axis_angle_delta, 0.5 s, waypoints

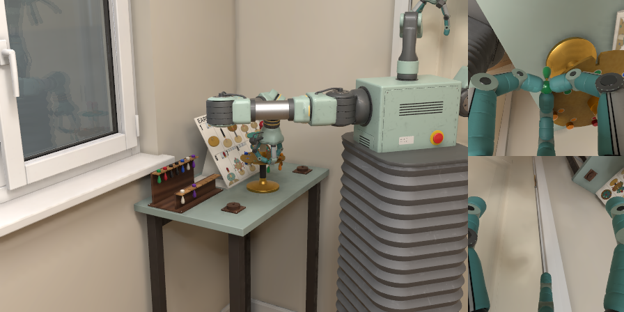R 207 -160 616, 42 0 -91, 65 70 30, 142, tips 0 -82 147, 71 41 147, -71 41 147. L 326 355 129, 18 0 -98, 52 85 9, 10, tips 0 13 131, 11 -6 132, -12 -6 132. Base. Camera -1546 959 729, 93 -24 -28, -25 -97 -2

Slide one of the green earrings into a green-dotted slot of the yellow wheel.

right position: -0.1 0.0 0.0; rotation: 0.52 0.63 0.58 0.1
left position: 0.2 -0.2 -0.1; rotation: -0.40 0.44 0.80 0.3; gripper: 0.0; thumb: 0.0 -0.4 -0.3; index: -0.8 0.4 -0.5; middle: 0.8 0.4 -0.5
base: 0.0 0.0 0.0
